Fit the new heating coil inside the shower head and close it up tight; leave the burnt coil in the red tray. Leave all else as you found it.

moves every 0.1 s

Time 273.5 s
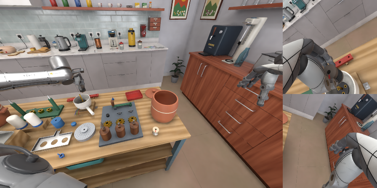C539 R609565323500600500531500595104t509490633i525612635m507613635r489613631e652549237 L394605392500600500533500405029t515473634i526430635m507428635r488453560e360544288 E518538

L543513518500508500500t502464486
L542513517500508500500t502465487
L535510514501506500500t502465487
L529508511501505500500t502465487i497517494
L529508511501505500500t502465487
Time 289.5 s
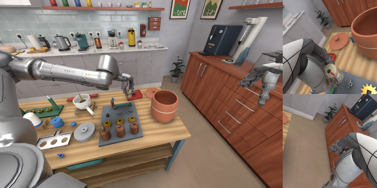C539 R609565323500600500531500595104t509490633i525612635m507613635r489613631e652548236 L477598369500600500455500411029t515471634i525427635m506426635r489454560e380536316 E518538

L447500518500496500500t503458481
L446501514501497501500t503458481
L445501511501497501500t503458481
L445501509500497500500t503458481
L444501508500497500500t503458481
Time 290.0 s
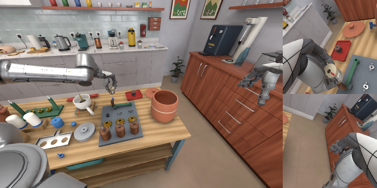C539 R609565323500600500531500595104t509490633i525612635m507613635r489613631e652548237 L447599377500600500460500408029t515471634i525427635m506426635r489454560e368534298 E518538

L444501507500497501500t503458481
L444501507500497501500t503458481
L445501507500497500500t503458481
L445501508t503458481
L445501508500498501500t503458481
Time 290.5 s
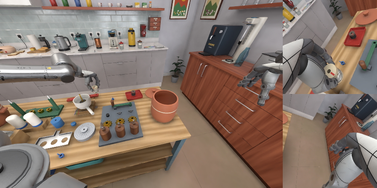C539 R609565323500600500531500595104t509490633i525612635m507613635r489613631e652548237 L417600382500600500464500407029t515471634i525427635m506426635r489454560e362530284 E518538

L445501508500497501500t503458481
L447501507500497500500t502458481
L449501506501497500500t502458481
L457502505t502458481
L468504504500498501500t502459481
